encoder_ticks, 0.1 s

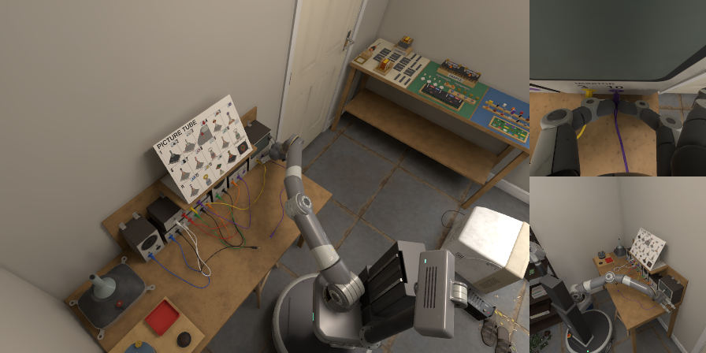R joints 47 69 -63 51 67 83 4, 462 -755 45, 53 -26 -81, -56 -82 -10, 4, tips 0 -17 158, 30 126 155, 0 10 161, -30 125 156. Torso joints 534. Camera 449 423 1460, 0 -59 -81, -99 -10 7
2579,2834,1337,2627,2806,2996,2090,4,0,-17,158,30,126,155,0,10,161,-30,125,156,534

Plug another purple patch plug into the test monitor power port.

2579,2837,1337,2617,2810,2992,2097,0,0,6,142,30,126,156,0,-24,133,-30,126,156,534
